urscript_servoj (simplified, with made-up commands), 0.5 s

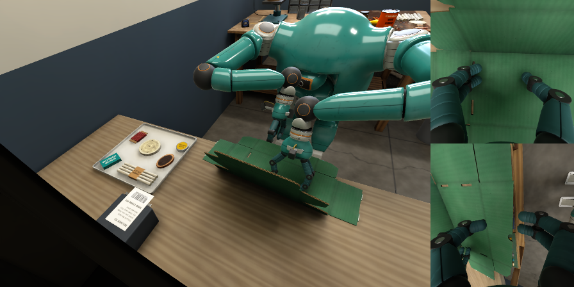R joints 102 44 -78 140 -124 102 116, 378 -56 28, 40 -1 -92, -92 0 -40, 48, tips 0 -33 129, 12 32 131, -12 32 131. L joints 119 48 -95 112 -117 75 6, 533 53 21, 42 4 -90, -2 -100 -5, 69, tips 0 43 145, 12 -43 147, -12 -44 146. Torso joints 353. Base. Camera 977 113 576, -59 -44 -67, -54 84 -8
right: servoj([1.7842, 0.7743, -1.3529, 2.4403, -2.1588, 1.7774, 2.0216])
right: rq_move(158)
right: set_thumb([0.000, -0.033, 0.129])
right: set_index([0.012, 0.032, 0.131])
right: set_middle([-0.012, 0.032, 0.131])
left: servoj([2.0787, 0.8310, -1.6503, 1.9519, -2.0348, 1.3086, 0.1017])
left: rq_move(115)
left: set_thumb([0.000, 0.043, 0.145])
left: set_index([0.012, -0.043, 0.147])
left: set_middle([-0.012, -0.044, 0.146])
set_torso([0.353])
set_base([0.000, 0.000, 0.0000])

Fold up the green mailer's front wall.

right: servoj([1.7825, 0.7824, -1.3502, 2.4316, -2.1582, 1.7676, 2.0067])
right: rq_move(159)
right: set_index([0.012, 0.031, 0.131])
right: set_middle([-0.012, 0.031, 0.131])
left: servoj([2.0632, 0.8255, -1.6613, 1.9410, -2.0455, 1.2979, 0.1024])
left: rq_move(111)
left: set_thumb([0.000, 0.046, 0.146])
left: set_middle([-0.012, -0.042, 0.148])
set_base([0.000, 0.000, 0.0001])
